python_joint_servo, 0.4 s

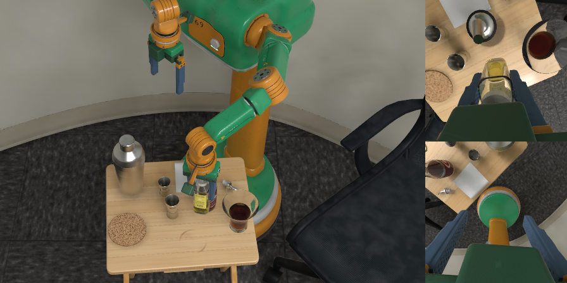R joints 128 -10 -94 58 -53 101 -110, 324 57 980, 0 0 -100, 0 -100 0, 80. L joints -65 141 42 64 125 -76 -141, 421 281 813, -8 -3 -100, -48 88 1, 39. Torso joints 673. Camera 1140 958 2267, -46 -42 -78, -70 71 3
right.servo_j([2.228, -0.170, -1.636, 1.018, -0.925, 1.757, -1.914])
right.gripper.move(0.080)
left.servo_j([-1.138, 2.464, 0.733, 1.110, 2.189, -1.332, -2.454])
left.gripper.move(0.039)
torso.move(0.673)

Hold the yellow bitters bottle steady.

right.servo_j([2.217, -0.163, -1.641, 1.041, -0.931, 1.739, -1.905])
left.servo_j([-1.152, 2.460, 0.738, 1.115, 2.181, -1.320, -2.449])
left.gripper.move(0.000)
torso.move(0.718)
